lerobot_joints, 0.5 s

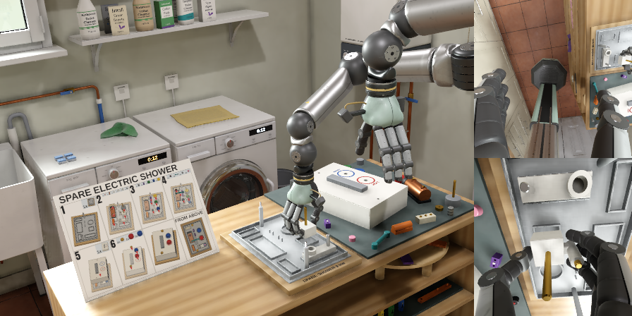R joints 78 63 -101 94 -68 -7 107, 489 -407 83, 2 1 -100, 97 23 2, 58, tips 0 -36 145, 23 27 146, 0 40 147, -23 27 146. L joints 138 3 -116 94 -64 46 -89, 485 -27 438, 0 0 -100, 0 -100 0, 126, tips 0 76 145, 23 -74 147, 0 -74 147, -23 -74 147. Torso joints 909. Base. Camera 1073 896 903, -27 -88 -38, -95 31 -6
{"right_j1.pos": 78.2, "right_j2.pos": 63.1, "right_j3.pos": -101.1, "right_j4.pos": 94.3, "right_j5.pos": -67.7, "right_j6.pos": -7.2, "right_j7.pos": 106.8, "right_grip.pos": 46, "right_thumb_x.pos": 0.0, "right_thumb_y.pos": -35.8, "right_thumb_z.pos": 144.9, "right_index_x.pos": 23.0, "right_index_y.pos": 26.9, "right_index_z.pos": 146.0, "right_middle_x.pos": 0.0, "right_middle_y.pos": 40.2, "right_middle_z.pos": 147.1, "right_ring_x.pos": -23.0, "right_ring_y.pos": 26.8, "right_ring_z.pos": 145.8, "left_j1.pos": 137.6, "left_j2.pos": 3.3, "left_j3.pos": -115.9, "left_j4.pos": 94.2, "left_j5.pos": -63.6, "left_j6.pos": 45.6, "left_j7.pos": -89.3, "left_grip.pos": 100, "left_thumb_x.pos": 0.0, "left_thumb_y.pos": 75.8, "left_thumb_z.pos": 144.9, "left_index_x.pos": 23.0, "left_index_y.pos": -74.1, "left_index_z.pos": 146.5, "left_middle_x.pos": 0.0, "left_middle_y.pos": -74.1, "left_middle_z.pos": 146.5, "left_ring_x.pos": -23.0, "left_ring_y.pos": -74.1, "left_ring_z.pos": 146.5, "t1.pos": 908.9, "forward.pos": 0.0, "left.pos": 0.0, "turn_left.pos": 0.0}

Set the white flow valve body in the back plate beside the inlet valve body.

{"right_j1.pos": 76.2, "right_j2.pos": 62.1, "right_j3.pos": -101.3, "right_j4.pos": 92.7, "right_j5.pos": -65.4, "right_j6.pos": -7.8, "right_j7.pos": 106.0, "right_grip.pos": 35, "right_thumb_x.pos": 0.0, "right_thumb_y.pos": -32.1, "right_thumb_z.pos": 144.9, "right_index_x.pos": 23.0, "right_index_y.pos": 30.1, "right_index_z.pos": 146.7, "right_middle_x.pos": 0.0, "right_middle_y.pos": 30.4, "right_middle_z.pos": 146.4, "right_ring_x.pos": -23.0, "right_ring_y.pos": 30.1, "right_ring_z.pos": 146.5, "left_j1.pos": 137.6, "left_j2.pos": 3.3, "left_j3.pos": -116.0, "left_j4.pos": 94.2, "left_j5.pos": -63.6, "left_j6.pos": 45.6, "left_j7.pos": -89.3, "left_grip.pos": 100, "left_thumb_x.pos": 0.0, "left_thumb_y.pos": 75.8, "left_thumb_z.pos": 144.9, "left_index_x.pos": 23.0, "left_index_y.pos": -74.1, "left_index_z.pos": 146.5, "left_middle_x.pos": 0.0, "left_middle_y.pos": -74.1, "left_middle_z.pos": 146.5, "left_ring_x.pos": -23.0, "left_ring_y.pos": -74.1, "left_ring_z.pos": 146.5, "t1.pos": 908.9, "forward.pos": 0.1, "left.pos": 0.0, "turn_left.pos": 0.0}
